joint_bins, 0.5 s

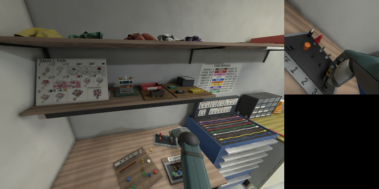R joints 14 68 65 9 -8, 765 -171 34, -1 -9 -100, 99 -14 0, 18, tips 15 24 124, 15 69 126, 6 45 65. Torso joints 704. Base. Camera 33 169 872, 92 -4 -39, -4 -100 0

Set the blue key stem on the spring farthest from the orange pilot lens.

128 120 134 130 128 49 128 127 128 128 128 128 128 128 133 128 128 128 128
